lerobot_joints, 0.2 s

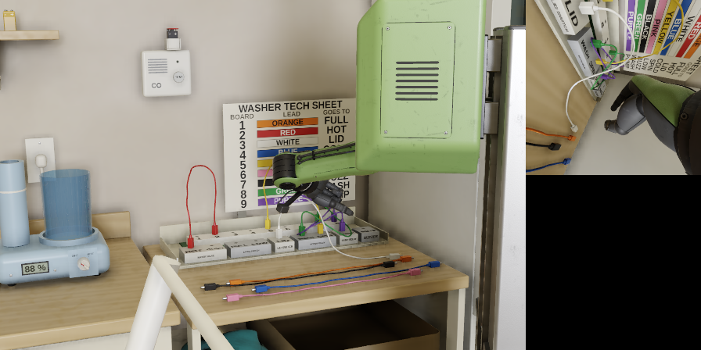R joints -8 56 81 -105 42, 219 -653 127, -82 -23 -53, 30 -95 -5, 12, tips 15 28 124, 15 66 126, 6 44 74, -10 40 66. Torso joints 827. Base. Camera 30 1053 542, 22 -96 -19, -97 -23 -1
{"j1.pos": -8.1, "j2.pos": 55.9, "j3.pos": 81.1, "j4.pos": -104.8, "j5.pos": 41.6, "grip.pos": 13, "thumb_x.pos": 15.2, "thumb_y.pos": 27.8, "thumb_z.pos": 124.2, "index_x.pos": 14.8, "index_y.pos": 66.4, "index_z.pos": 125.8, "middle_x.pos": 6.5, "middle_y.pos": 43.6, "middle_z.pos": 73.7, "ring_x.pos": -9.9, "ring_y.pos": 40.2, "ring_z.pos": 66.0, "t1.pos": 826.7, "forward.pos": 0.0, "left.pos": 0.0, "turn_left.pos": 0.0}

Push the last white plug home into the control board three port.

{"j1.pos": -9.7, "j2.pos": 54.1, "j3.pos": 74.4, "j4.pos": -104.9, "j5.pos": 46.6, "grip.pos": 13, "thumb_x.pos": 15.4, "thumb_y.pos": 27.4, "thumb_z.pos": 124.6, "index_x.pos": 14.6, "index_y.pos": 67.0, "index_z.pos": 125.0, "middle_x.pos": 6.3, "middle_y.pos": 43.9, "middle_z.pos": 73.7, "ring_x.pos": -9.9, "ring_y.pos": 40.2, "ring_z.pos": 65.6, "t1.pos": 826.7, "forward.pos": 0.0, "left.pos": 0.0, "turn_left.pos": 0.0}
